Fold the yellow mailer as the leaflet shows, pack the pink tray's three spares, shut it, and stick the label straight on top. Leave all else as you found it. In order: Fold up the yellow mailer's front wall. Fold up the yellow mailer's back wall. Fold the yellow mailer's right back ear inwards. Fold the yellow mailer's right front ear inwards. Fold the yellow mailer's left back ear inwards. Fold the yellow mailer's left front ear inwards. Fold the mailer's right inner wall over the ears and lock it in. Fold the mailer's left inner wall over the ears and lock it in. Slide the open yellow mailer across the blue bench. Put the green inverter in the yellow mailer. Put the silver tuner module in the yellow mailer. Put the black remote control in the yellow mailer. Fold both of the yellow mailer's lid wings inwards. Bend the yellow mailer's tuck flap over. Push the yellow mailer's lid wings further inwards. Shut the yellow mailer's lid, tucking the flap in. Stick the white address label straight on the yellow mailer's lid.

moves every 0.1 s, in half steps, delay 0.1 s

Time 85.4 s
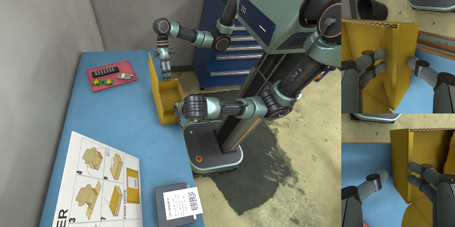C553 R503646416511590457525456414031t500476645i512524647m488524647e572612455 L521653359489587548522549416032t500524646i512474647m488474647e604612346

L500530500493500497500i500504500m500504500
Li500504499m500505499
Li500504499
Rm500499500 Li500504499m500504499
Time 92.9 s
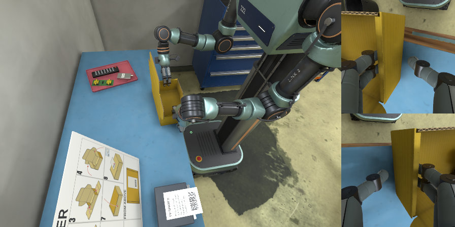C553 R503653413511591459522458412033t500476645i512526647m488527647e574612451 L519653352490591541523542412034t500524645i512474647m488473647e601612344

R464500484501506502500i500495499m500495499 L457500474i500505499m500505499
R467498484500504500500m500494499 L458498476498504501500i500506499m500506499
R468498483500504500500i500494498m500493499 L458498476498506501500i500507498m500507499
R467498484501506502500i500493498m500493499 L455498475498506501500i500507498m500508498
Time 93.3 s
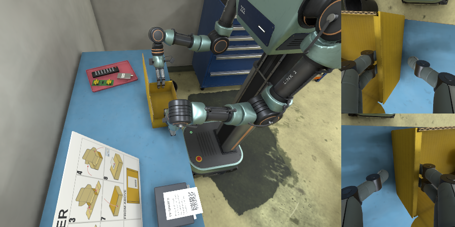C553 R496653409509591459519458412033t500476645i512527647m488527647e568611448 L509653348491591541520542411034t500524646i512473647m488473647e591612338

R467498484501506502500i500493498m500492498 L455498475500504500500i500508498
R467498484500506500500i500493498 L457498474500504500500i500508498m500508498
R470498485500506500500i500492498m500492498 L461498476497504500500i500508498m500508498
R483496483 L475496493i500508498
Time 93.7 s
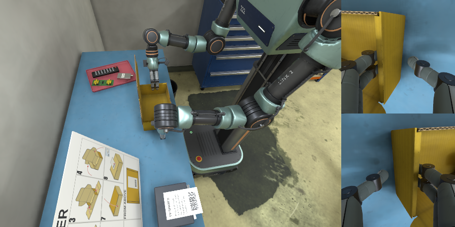C553 R489653405507591458516458411032t500476645i512525647m488525647e562610444 L499653343493590542516543411032t500524646i512475647m488475647e581610334

R497494482i500492498m500492498 L490494510i500509498m500509498
R503492490 L498494511
L502494506i500504499m500504499
Ri500499500m500499500 Li500501500m500501500
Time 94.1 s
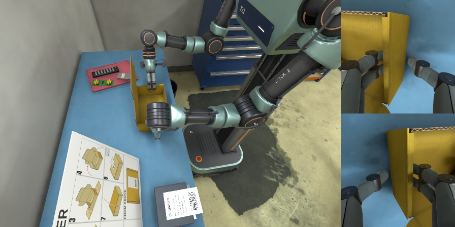C553 R486652402507591458515458410026t500476645i512519645m488519646e560609441 L495652344494591541515541410026t500524646i512481646m488481646e577609335

Rm500500501 Li500500499
Ri500501501m500501501 Li500499500m500499500
Ri500501501m500502501 Li500498500m500498500
Ri500502501m500503500 L503498500i500497501m500496501
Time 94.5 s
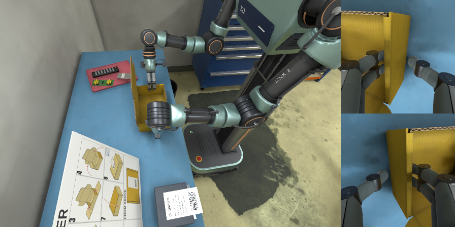C553 R486652402507591458515458410026t500476645i512519646m488519646e560609441 L495652344494591541515541410025t500524646i512482645m488482646e577609335

Ri500503500m500503500 L504496502i500496501m500496501
Ri500503500 L504496502
hold
Rm500501500
hold
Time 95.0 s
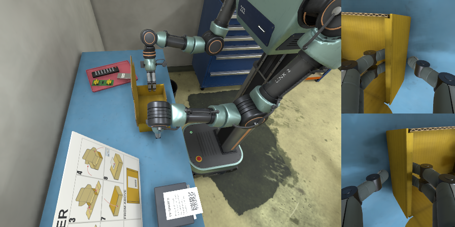C553 R486652402507591458515458410029t500476645i512523646m488522646e560609441 L496652344493591541515541410029t500524646i512478646m488478647e577609335

R502490499t500493500i500507500m500508500 L503484500503500500500t500507500i500493500m500493500
R500468500496500498500t500491500i500509500m500509500 L504446495506500501500t500510500i500489500m500489500
R505446507490500497500 L508416487508500504500
R516428523484502499500 L519412474513500505500m500494500
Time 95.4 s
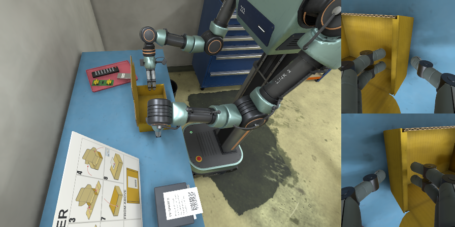C553 R486647402507590456514456411042t500469645i512529646m488529647e559609441 L496644343493590543515544411043t500531646i512471646m488471647e577609333

R529432544487508499500 L538428463515500507500
R535458570500514497500 L562454456511500512500
R538482588511516495500 L580472453508500514500
R536492592514516492500 L582482454505500514500
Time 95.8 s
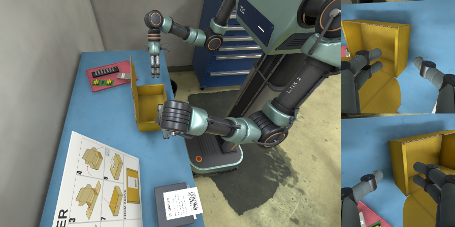C553 R492636413505588453507452412047t500467645i512532646m488532647e562611453 L505631335486585551512552415050t500534646i512467646m488467647e585608317

R532496586514516492500 L575486457504500512500
R527496572513514494500 L562488466503500510500
R522496558511512495500 L551490471503500510500
R521498557511510495500 L549490472503500508500
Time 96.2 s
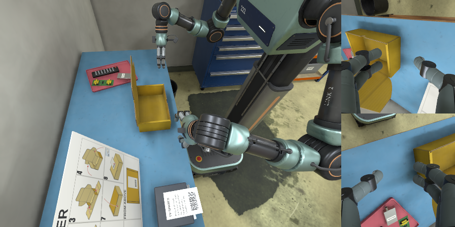C553 R499635431505592461495461408047t500467645i512532646m488532647e567610473 L520628326479583552507555417050t500534646i512467646m488467647e609596291

R526498567513512494500 L537492479502500506500
R530494584514516492500
R532496593515518494500 L503498500
R533496594515518494500
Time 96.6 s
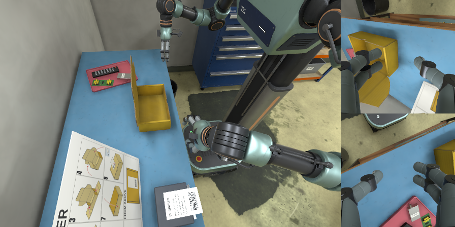C553 R505635447506595470483472406048t500467645i512532646m488532647e570603493 L526627322476581553505556417050t500534646i512467646m488467647e618578276

R531496581513516494500
R526496567511512495500
R522496555509510496500
R519496550509510496500
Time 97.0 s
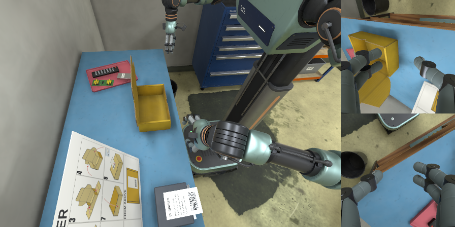C553 R511634464507597479471482406048t500467645i512532646m488532647e572580520 L526627323476581553505556417050t500534646i512467646m488467647e618578276

R512496533
R506496515502502499500
hold
L503498500
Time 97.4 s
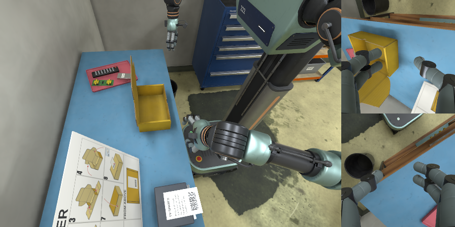C553 R513634470508598482467485407048t500467645i512532646m488532647e568561530 L526627322476581553505556417050t500534646i512467646m488467647e618578276

hold
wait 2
R503498500
hold
hold
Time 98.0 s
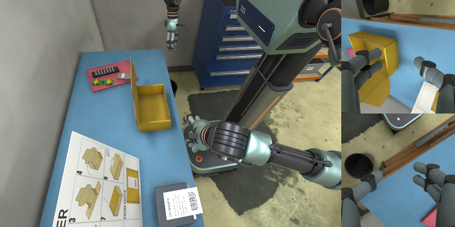C553 R513634470508598482467485407048t500467645i512532646m488532647e568560530 L526627323476581553505556417050t500534646i512467646m488467647e618578276

hold
B501502506
B503506519
B505510534
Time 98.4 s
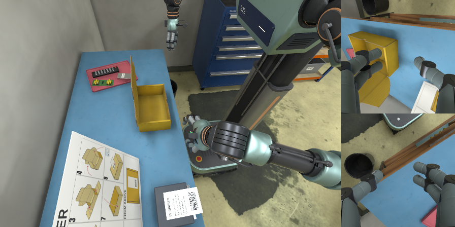C553 R513634469508598482468485407048t500467645i512532646m488532647e567560530 L526627322475581553506556417050t500534646i512467646m488467647e619578276

B506513548
B507516558
B509519566
B510520569
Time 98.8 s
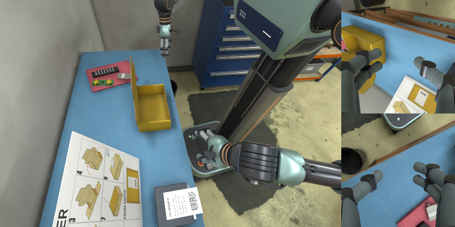C553 R503634450511598483481485403048t500467645i512532646m488532647e548560518 L536627306468581549517556419050t500534646i512467646m488467647e634578273

B509520568
B508519567
B507516557
B506513547
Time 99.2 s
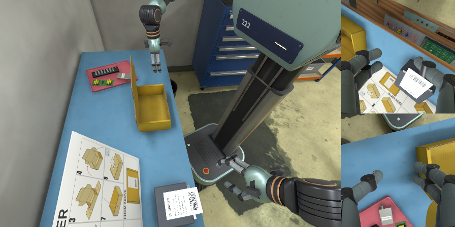C553 R493634417514598486501486401048t500467645i512532646m488532647e523560494 L556627284459581542534556424050t500534646i512467646m488467647e659578272

B505510535
R501500504 B503505519
hold
hold
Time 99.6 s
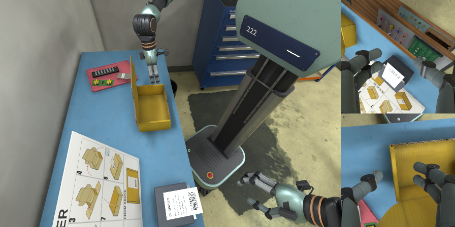C553 R491634400515598488512486402048t500467645i512532646m488532647e512560479 L568627274454581537542556428050t500534646i512467646m488467647e671578274

hold
hold
hold
hold
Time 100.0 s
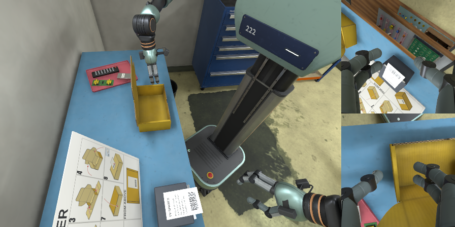C553 R491634401515598487512485402048t500467645i512532646m488532647e512560479 L568627275455581537542556428050t500534646i512467646m488467647e671578274

hold
hold
hold
R497498544517498490500
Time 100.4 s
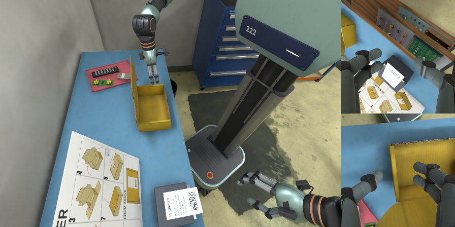C553 R491634400515598487512485402048t500467645i512532646m488532647e512560479 L568627274454581537542556428050t500534646i512467646m488467647e671578274

R493498586537498479500
R490498600541498478500
R490500603539498479500
R487500603537500479500
